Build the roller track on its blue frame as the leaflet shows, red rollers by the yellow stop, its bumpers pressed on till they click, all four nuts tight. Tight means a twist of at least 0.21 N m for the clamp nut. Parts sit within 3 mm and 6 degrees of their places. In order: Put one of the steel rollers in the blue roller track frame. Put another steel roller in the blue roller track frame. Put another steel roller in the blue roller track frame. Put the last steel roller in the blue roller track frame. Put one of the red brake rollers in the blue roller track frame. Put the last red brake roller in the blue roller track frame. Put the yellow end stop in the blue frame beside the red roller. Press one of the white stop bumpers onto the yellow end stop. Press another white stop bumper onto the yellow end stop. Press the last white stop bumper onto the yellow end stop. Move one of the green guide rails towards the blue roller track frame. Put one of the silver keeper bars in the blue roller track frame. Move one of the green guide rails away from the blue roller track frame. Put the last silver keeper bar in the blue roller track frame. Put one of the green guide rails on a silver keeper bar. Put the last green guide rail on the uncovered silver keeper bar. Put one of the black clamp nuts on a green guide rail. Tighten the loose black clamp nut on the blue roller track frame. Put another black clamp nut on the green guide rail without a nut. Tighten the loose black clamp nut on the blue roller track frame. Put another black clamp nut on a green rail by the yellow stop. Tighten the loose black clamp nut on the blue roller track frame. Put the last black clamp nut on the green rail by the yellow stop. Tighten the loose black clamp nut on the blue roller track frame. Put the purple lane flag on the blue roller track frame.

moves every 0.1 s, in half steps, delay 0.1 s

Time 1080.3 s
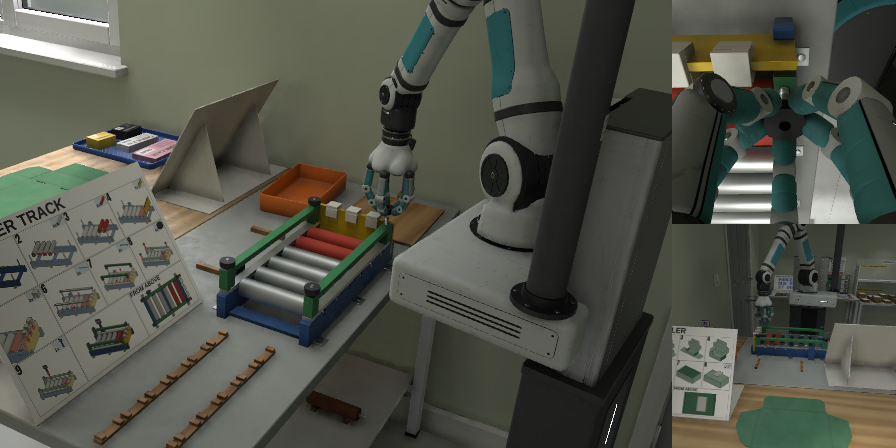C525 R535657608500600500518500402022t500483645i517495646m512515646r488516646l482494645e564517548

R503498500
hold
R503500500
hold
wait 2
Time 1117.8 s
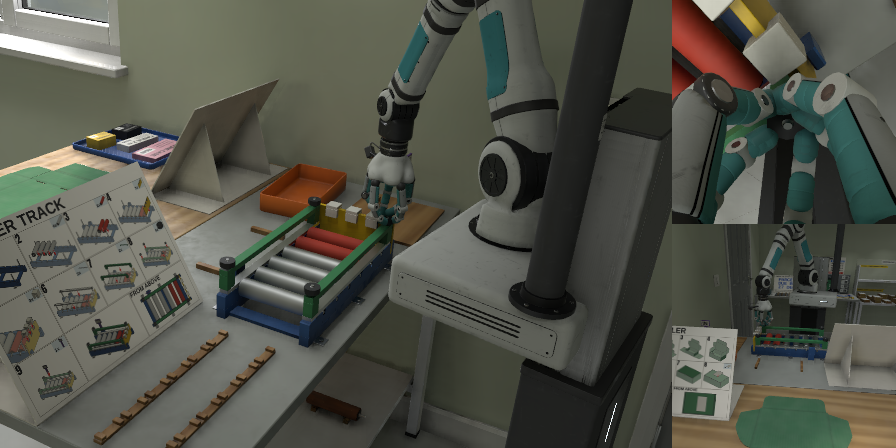C525 R535663608500600499587500450021t500484644i508486642m517494637r507521642l483505643e561519552

Rt502524482i482531476m461507484r489457475l539474471
R510494500500502500500t502524483i484532478m462507485r486457477l538473473
R510494500500528500500t503523484i485534478m463507486r486458478l537474474
R510494500500566500500t503523484m463508486
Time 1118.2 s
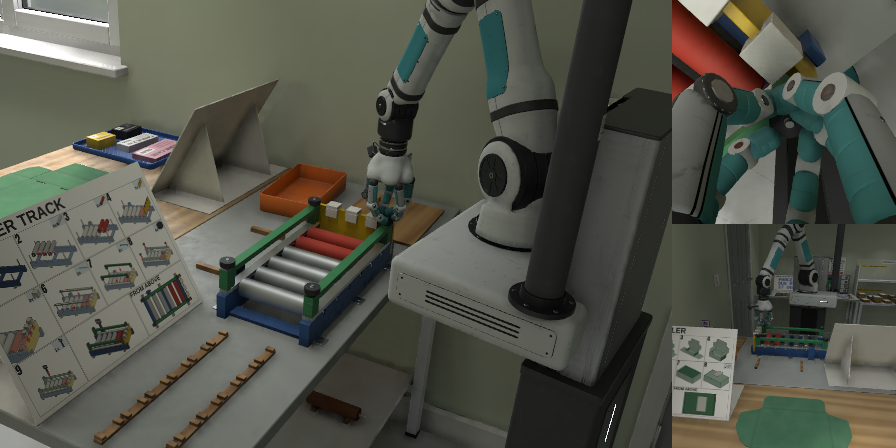C525 R534663608500600499584499446021t500484644i508486642m517494638r511519640l484506642e561519552

R510494500500562500500t500522485i478519479m475495485r498468481l531495479
R512500493500530500500t500517488i481516482m477495486r495470484l528501481
R507504489499508498500t500517489i480514483m491491491r499469482l522517483
Rt500517488i478513481r500470481l524518480
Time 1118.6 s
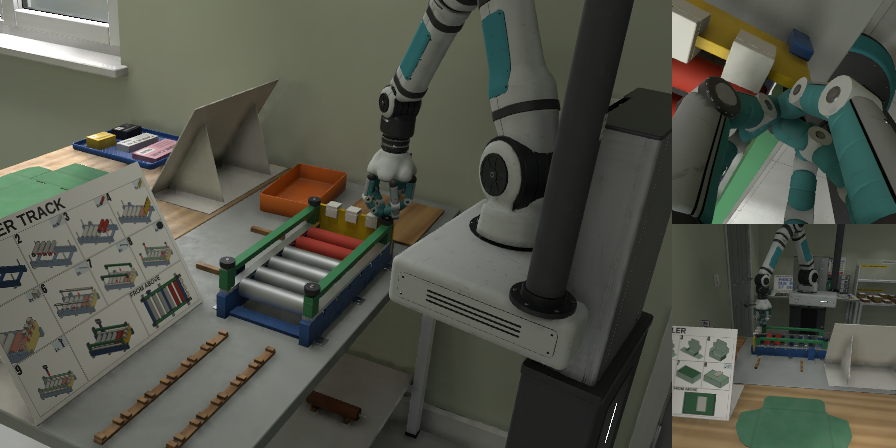C525 R535661609499600500562500421006t500488642i509491641m501499635r509518641l489488642e562519552

Ri478511481r503472481l525515480
R506504488t500513491i482509486m495496495r501475485l521512485
R506502488499496498500t500501498i496505497m504507504r493486495l506506496
R506500488499494498500t500489503i511500504m512519510r483501504l491501503
R504498489499490498500t500486504i515498505m514522511r479507506l487499504
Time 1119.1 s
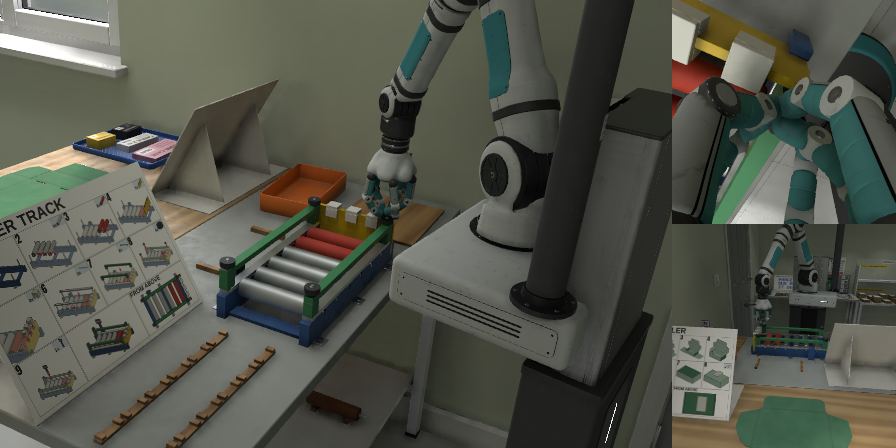C525 R535661609499600500560501420006t500488643i510492642m501499636r509518641l489488642e562519551

R501498492499480498500i513499504r478508505l486500504
R500500497499468498500i509500503m508513506r489506503l488503503
R503502498497442500500i504501501m507511504r493500501l495504501
R502500499498414501500m503504501r497497500l500503500
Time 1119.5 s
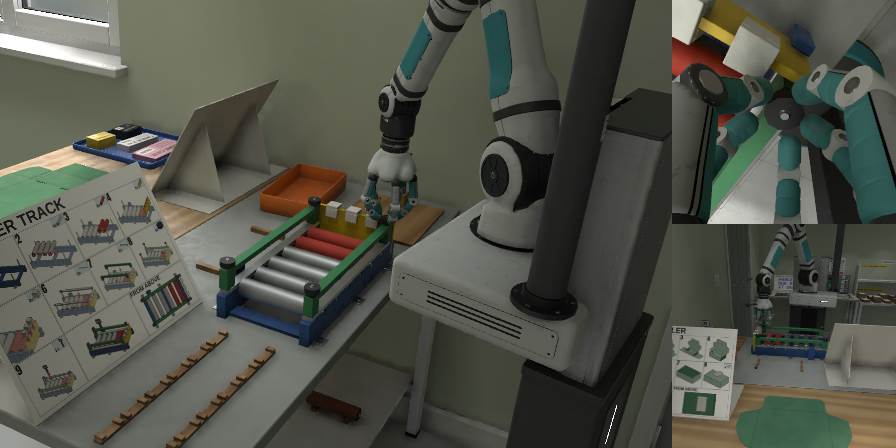C525 R535661608500600500571500430035t500474647i524491647m514518646r487525646l475489647e562518551

R502498499501398502500m500501500r499497500
R502498499500394500500m499499500
R502498499500396500500
R502500499500396500500
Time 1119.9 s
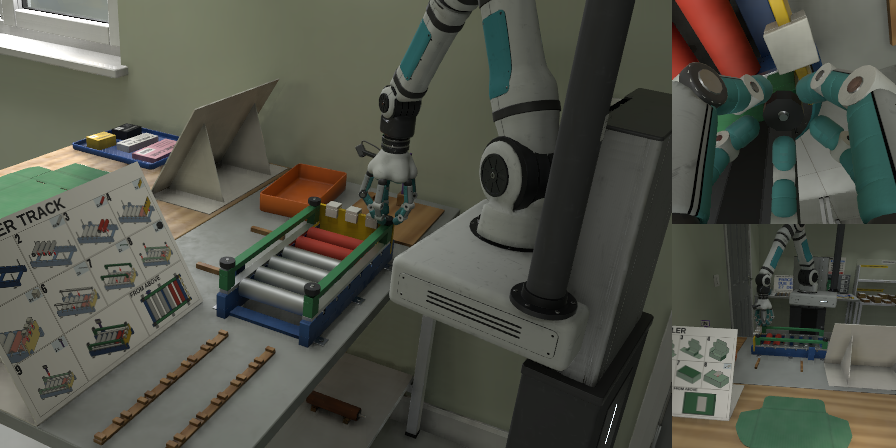C525 R535661608500600499600500492038t500473647i526492647m516522647r484522647l475492647e562518551

R503500498500394500500
R502498499498394501500
R502498499498396501500
R502500499501396502500
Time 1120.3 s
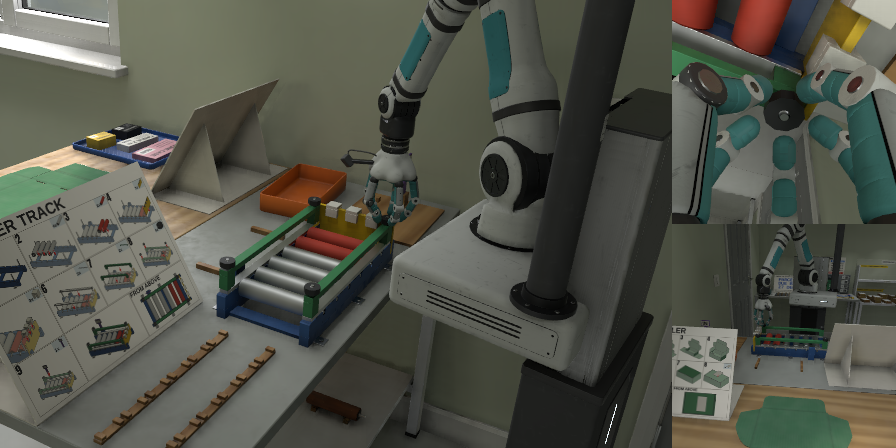C525 R535661608500600499576500564037t500473647i526492647m516522647r484522647l475492647e562518551

R502502499501414502500
R502506499500442500500
R503506500500470500500
R500502500500488500500
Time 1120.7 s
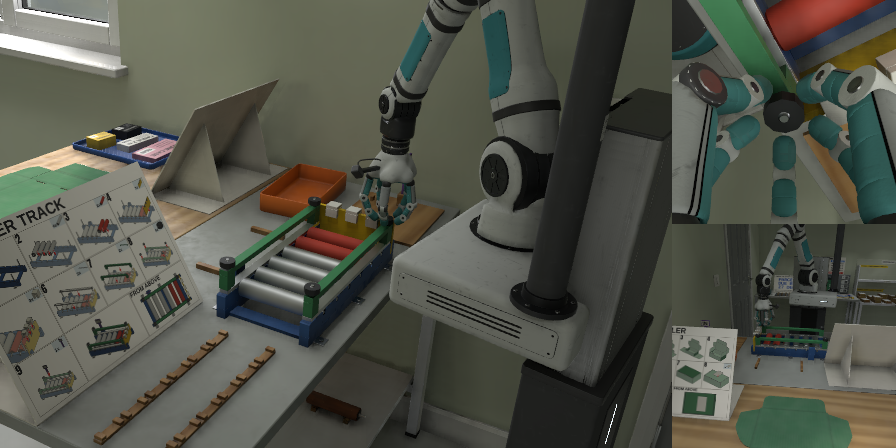C525 R536662608500600500525500597037t500473647i526492647m516522647r484522647l475492647e562519551

R502498499
R502498499
Rt500501500i498500500m499499500r500499500l501500500
R502500499500502500500t500505500i495501500m497496500r503496500l504501500
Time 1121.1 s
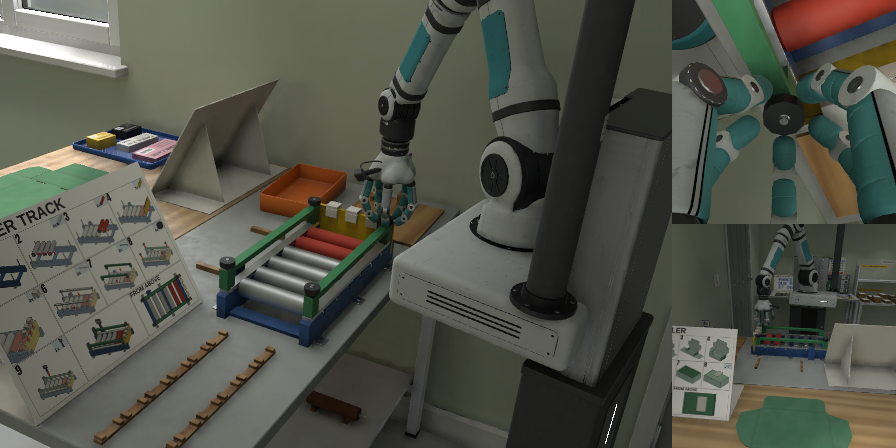C525 R536662608500600500520500598037t500473647i526492647m516522647r484522647l475492647e562519552

Rt500506500i494502500m497495500l505501500
R502498499500506500500t500506500i494502500m497495500r503496500l505502500
R502498499500512500500t500506500i494502500m497495500r503495500l505502500
R502498499500538500500t500502499i497501499m498498499r502498499l503501499
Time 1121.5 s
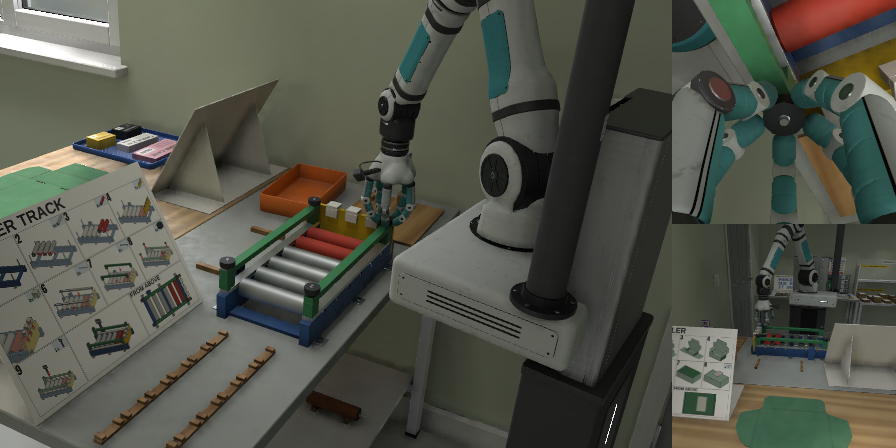C525 R535662608500600500523500597027t500479647i520493648m513518647r487518647l479493647e562519552

R503498500500574500500t500512493i483506490m489486490r510486491l517505490
R503500500500594500500t500520487i472510480m481476480r516477481l528508481
R503498500500598500500i475510482m481479482r513478483l524506484
R503496500500570500500t500521487i474514480m479479480r511474481l528503482
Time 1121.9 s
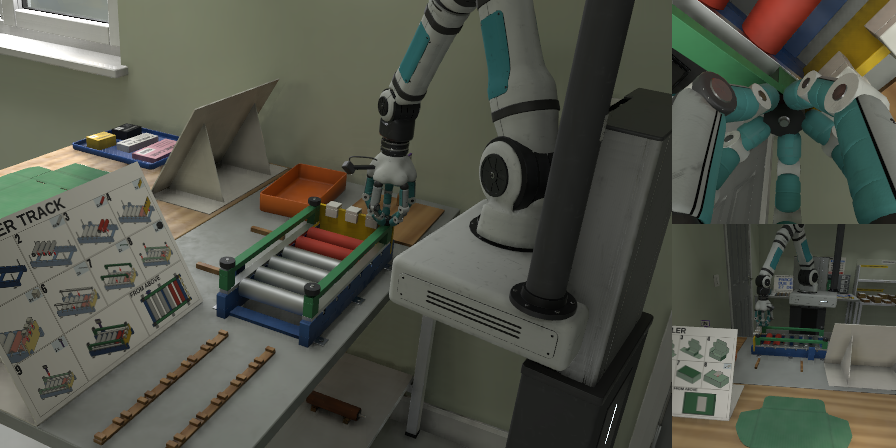C525 R535663608500600499563500578023t500481646i517491646m514514646r492518646l481497646e562519552

R502496499500532500500t500525483i471520474m473477474r511467476l534500476
Rt500528480i469523470m470477470r510464472l538497472
Ri470525470m469477470r509463472l538495471
Ri470526469m468477469r508462471l539494470
R503494500t501529479i470527469m467477469r508461470l540493469
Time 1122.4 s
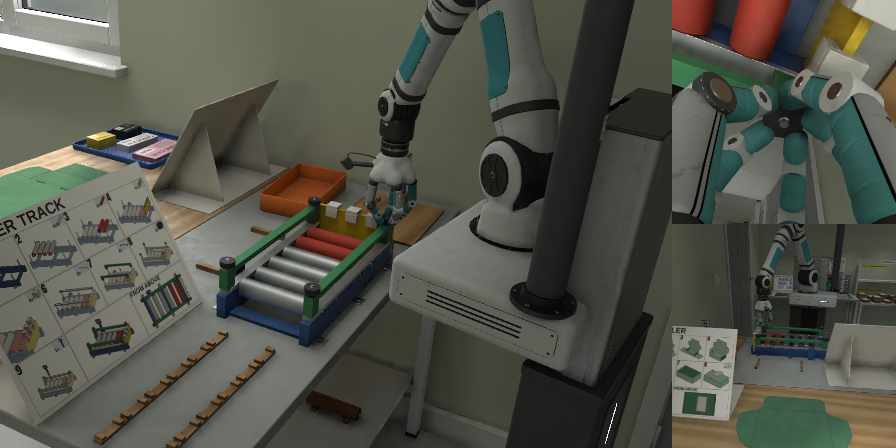C525 R535663608500600499584500554021t500482645i513488645m516510645r497519644l482500644e562519552

R503492500t501529479i470528469r507460470l540492469
R503490500t501529479m467478469r506460470l541492469
Rt501529479i471530468m466478468r506459469l541491468
R503490500t501529479i471531468r505459469l541490468
hold
Rt501529479i472532468m465479469r504458469l542488468
